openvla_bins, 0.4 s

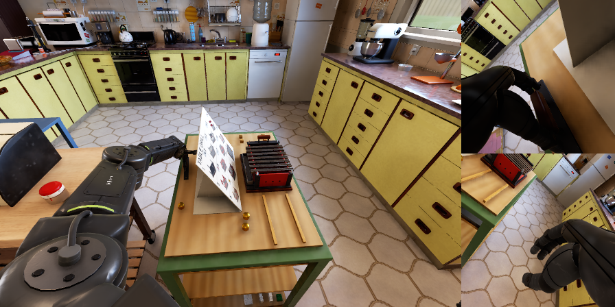R 434 305 326, 0 71 70, 2 -70 71, 28, tips 12 19 104, 20 59 105, 5 60 105, -9 34 55, -18 32 50. L -224 44 923, 0 76 65, 16 64 -75, 76, tips 12 5 105, 20 -83 105, 5 -83 106, -8 -34 55, -18 -33 50. Base. Head 36 38. Camera 656, 0 -78 -62

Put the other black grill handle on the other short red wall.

128 128 128 128 128 128 88 128 128 128 128 128 128 128 128 128 128 128 128 128 128 128 128 128 128 128 128 128 190 128 122 128 128 135 128 128 133 128 128 128 128 128 128 128 128 128 128 128 128
